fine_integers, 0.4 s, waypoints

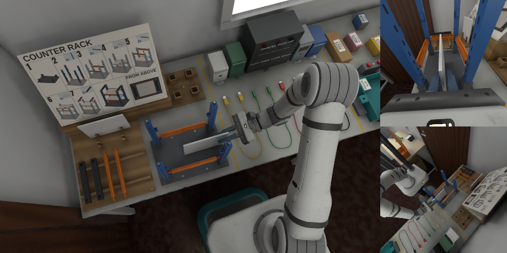R 440 39 901, 5 91 -40, 100 -6 0, 15. Camera 206 235 1894, 30 -10 -95, -35 -94 -1
43953,3921,90105,-15615,-14666,-10177,1536

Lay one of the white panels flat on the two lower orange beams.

43853,3770,87817,-13377,-12537,-12016,1536
